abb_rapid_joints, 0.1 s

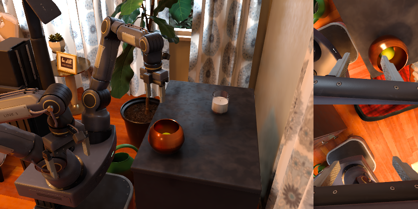R joints -29 -28 -14 109 -26 103 37, 220 -311 886, 0 0 -100, -42 -91 0, 110. L joints -7 13 34 87 -23 92 104, 382 92 904, 5 -2 -100, 88 -47 6, 64. Torso joints 236. Camera 633 -862 1494, -21 82 -54, 97 24 -1
T_ROB_R: MoveAbsJ [-29.1,-27.8,-13.9,109.5,-26.2,102.6,37.5], vmax, fine, tool0;
T_ROB_R: g_MoveTo 110.0;
T_ROB_L: MoveAbsJ [-7.2,13.4,33.7,87.2,-23.4,91.8,103.6], vmax, fine, tool0;
T_ROB_L: g_MoveTo 64.1;
Set_torso [236.3];

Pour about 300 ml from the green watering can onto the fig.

T_ROB_R: MoveAbsJ [-29.1,-27.8,-13.8,109.5,-26.2,102.6,37.5], vmax, fine, tool0;
T_ROB_L: MoveAbsJ [-2.3,3.8,30.5,96.1,-19.2,88.8,106.2], vmax, fine, tool0;
T_ROB_L: g_MoveTo 67.1;
